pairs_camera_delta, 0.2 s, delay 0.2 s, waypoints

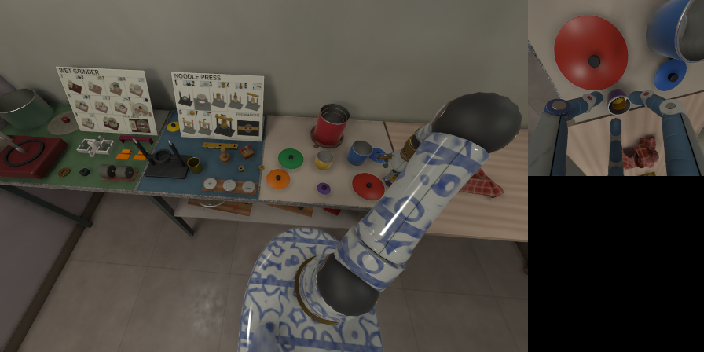R 515 -15 830, 15 38 92, 67 -72 19, 45, tips 0 -31 147, 27 15 146, -27 15 146. Base. Head 5 58. Camera 795, 0 -53 -85

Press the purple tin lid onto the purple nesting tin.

position x=-44 y=+5 z=-5 rotation rx=+7.0 ry=+3.4 rz=-2.1 grip=-1 thumb thumb_x=+0 thumb_y=+0 thumb_z=+0 index index_x=+0 index_y=+0 index_z=+0 middle middle_x=+0 middle_y=+0 middle_z=+0 | base forward=+0 left=+0 turn_left=+0.0
